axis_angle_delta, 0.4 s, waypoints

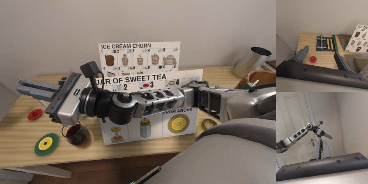R 371 90 357, 55 80 24, 82 -57 0, 7. L 578 291 332, 63 -46 -62, -59 -81 0, 85. Base. Head -29 49. Camera 108 -37 537, 57 -32 -76, -48 -88 0

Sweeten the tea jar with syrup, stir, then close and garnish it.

right position: 0.0 0.0 0.0; rotation: 0.67 -0.58 -0.46 0.1; gripper: 0.0
left position: 0.0 0.0 0.0
base: 0.0 0.0 0.0
